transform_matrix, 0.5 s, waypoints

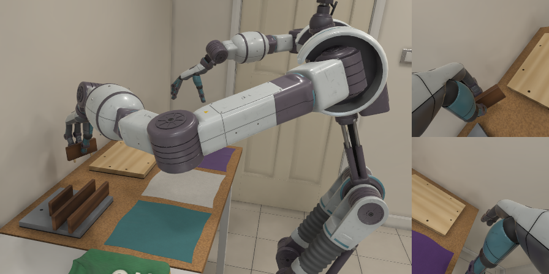R 611 -427 219, 0 1 -100, 100 -2 0, 119, tips 21 -14 152, 30 130 154, 6 130 155. L 857 137 153, 1 -2 -100, -90 44 -2, 7, tips 21 -45 153, 29 -72 154, 5 -72 155. Base. Camera 209 1259 697, 17 -92 -36, -98 -20 6
right matrix: 0.021 1.000 0.004 0.611 1.000 -0.021 0.015 -0.427 0.015 0.004 -1.000 0.219; gripper: 0.119; thumb: 0.021 -0.014 0.152; index: 0.030 0.130 0.154; middle: 0.006 0.130 0.155
left matrix: -0.444 -0.896 0.011 0.857 -0.896 0.444 -0.019 0.137 0.012 -0.018 -1.000 0.153; gripper: 0.007; thumb: 0.021 -0.045 0.153; index: 0.029 -0.072 0.154; middle: 0.005 -0.072 0.155
base: 0.000 0.000 0.000

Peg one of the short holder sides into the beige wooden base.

right matrix: 0.021 1.000 0.004 0.611 1.000 -0.021 0.015 -0.428 0.015 0.004 -1.000 0.219
left matrix: -0.797 -0.604 0.013 0.823 -0.604 0.796 -0.039 -0.050 0.014 -0.039 -0.999 0.153; gripper: 0.000; thumb: 0.023 -0.060 0.148; index: 0.029 -0.062 0.151; middle: 0.006 -0.067 0.153
